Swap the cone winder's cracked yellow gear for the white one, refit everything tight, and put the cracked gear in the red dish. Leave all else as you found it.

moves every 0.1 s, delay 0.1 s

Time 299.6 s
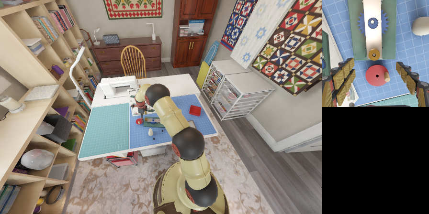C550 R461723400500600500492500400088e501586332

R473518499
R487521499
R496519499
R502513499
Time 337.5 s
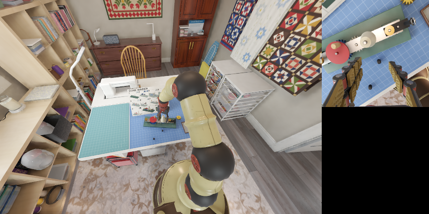C550 R511709383500600501594500465058e528561317

R500541482500468500500
R501543486500475500500
R501540490500483500500
R501532494500491500500
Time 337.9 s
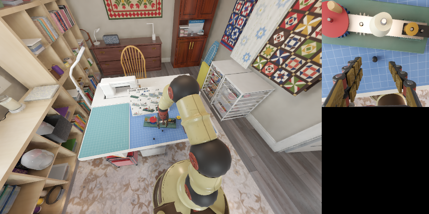C550 R510725375500600500599500511058e526568322

R501521497501496501500
R501509499501499501500
R501502499
hold
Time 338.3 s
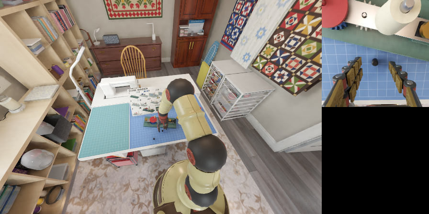C550 R510734374500600500598500520058e524574325

hold
hold
R501501500
R501501500
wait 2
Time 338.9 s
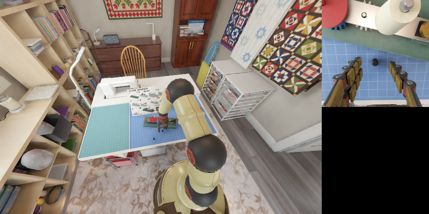C550 R510734374500600500598500519058e524574326

R500503500500500500474
R500505500
R501506500
R501506500
R501508499
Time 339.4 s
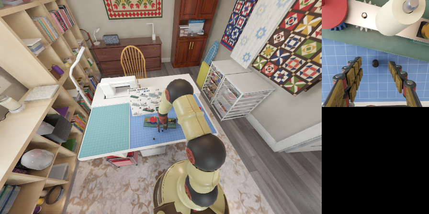C550 R510736374500600500598500519058e524575327

R501510499
R501512499
R501512500
R501508499
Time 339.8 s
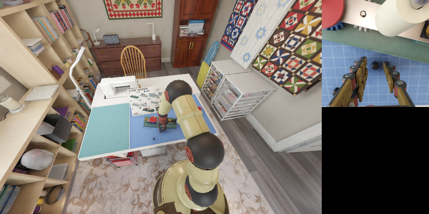C550 R510739374500600500598500519032e523578329

hold
hold
hold
R501501500500500500475
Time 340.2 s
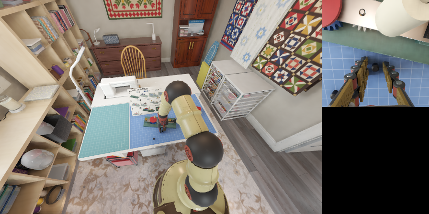C550 R510741374500600500598500519032e523580329

hold
hold
hold
hold
hold
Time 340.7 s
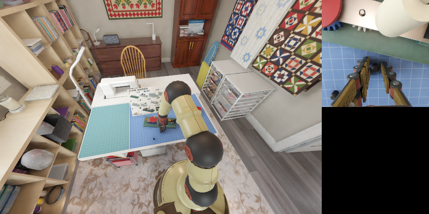C550 R510741374500600500598500519020e523580329

R501500499
hold
hold
hold
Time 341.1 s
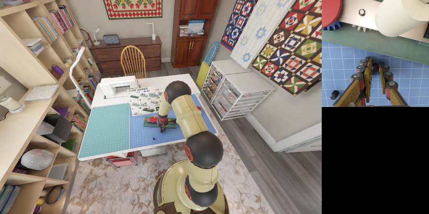C550 R510741374500600500598500519014e523580329

R501500500
R501496500
R501489500
R501478500
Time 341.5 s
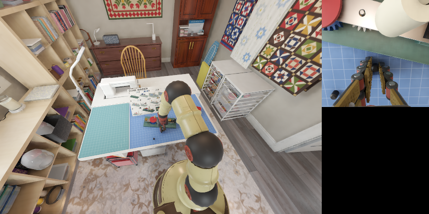C550 R510741374500600500598500519014e523579329

R501467501500501500500
R502458504500504500500
R502453509500507500500
R502452515499510500500
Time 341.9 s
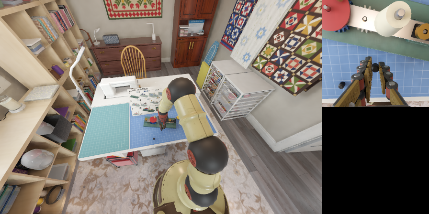C550 R510728375500600501598500517014e525570323

R502454520499513500500
R503459526499517500500
R504465531500520500500
R504476534500522500500
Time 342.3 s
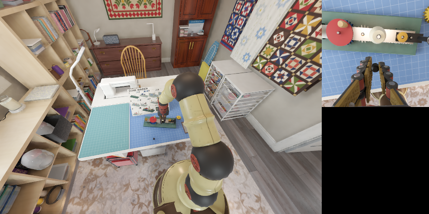C550 R510709383500600500600500500014e528561317

R504486532500522500500
R503498524500517500500
R503505515501511500500
R502506505
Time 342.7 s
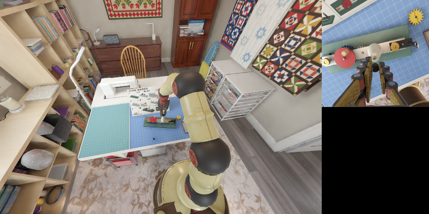C550 R512702396500600499596500471014e529563321

R501502501
R501500499500500500500
hold
hold
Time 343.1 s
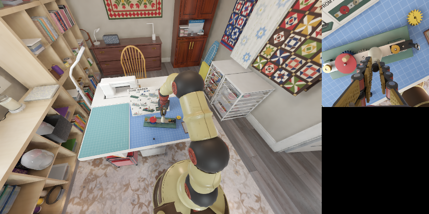C550 R512704397500600500594500467014e529564322

hold
R500502499
R500503498
R501504499
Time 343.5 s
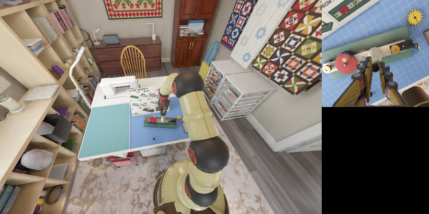C550 R512704397500600500594500467014e529564322

R501505499
R501505499
R501505499
R501505499
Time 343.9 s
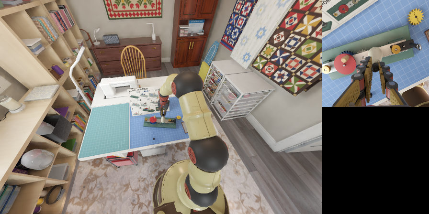C550 R512706397500600500594500467014e529565323

R501505499
R501505499
R501505499
R501506499
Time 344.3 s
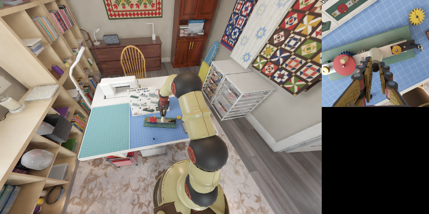C550 R512707397500600500594500467014e529566324

R500506499
R500506499
R501507499
hold
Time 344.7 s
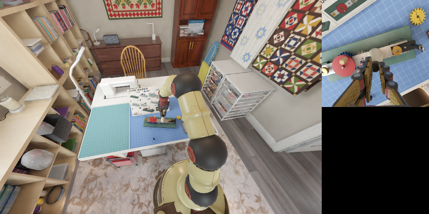C550 R512709398500600500594500467014e528567325

hold
R501501500
hold
hold
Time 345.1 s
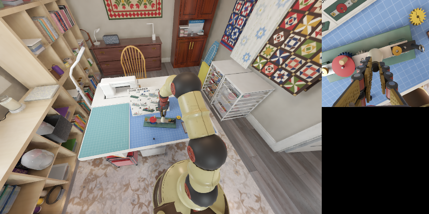C550 R512709398500600499594500467014e529567325

hold
R501500499500500500500
hold
hold
hold
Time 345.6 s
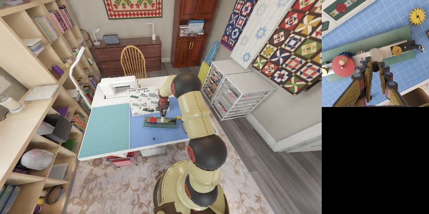C550 R512709397501600499594499467014e529567325

R501500499500500501514
hold
R501500499500500500500
hold
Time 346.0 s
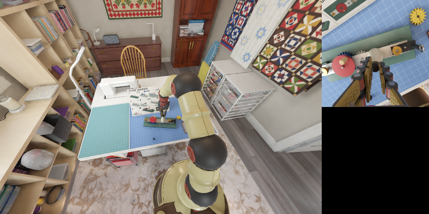C550 R512709397500600499594500467014e529567325

hold
hold
hold
R501500499
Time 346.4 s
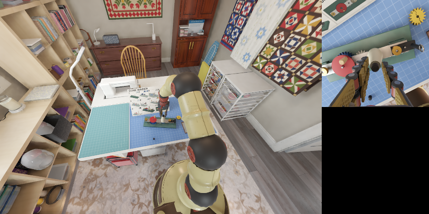C550 R512709397500600499594499467028e529567325

R500498499501500501500
R500492498
R501485498
R499482495500498500500
R495486488500496500500
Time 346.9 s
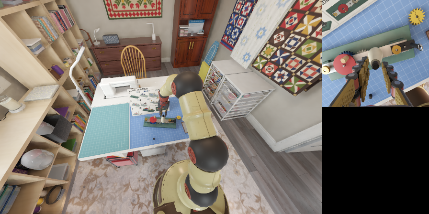C550 R512706397500600500594500467028e529565323

R489498476500492500500
R484509465500489500500
R481518459500487500500
R479523457500486500500
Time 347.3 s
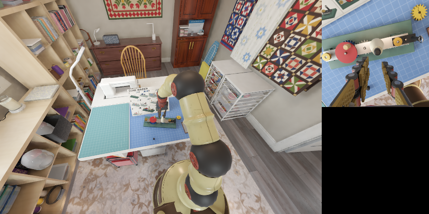C550 R507704389500600500597500477028e527561317

R480527458500485500500
R481530458499485500500
R481531459499486501500
R482532460500487501500
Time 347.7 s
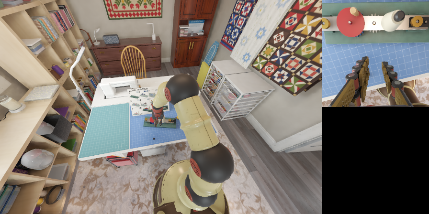C550 R499714372501600500600499497028e522562314

R484533463500488501500
R486534467500489501500
R489530476500492501500
R494524485500495500500
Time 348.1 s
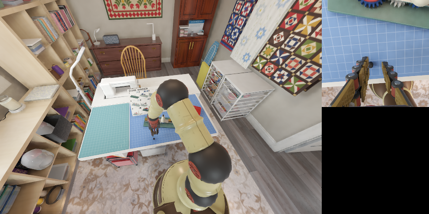C550 R491727358500600500599500515028e514567314

R498515493
hold
R501501499500500501500
hold
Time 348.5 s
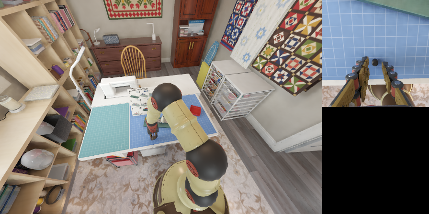C550 R489734353501600500598499519028e511571315

hold
R501502500500500500504
R501505500
R501509500
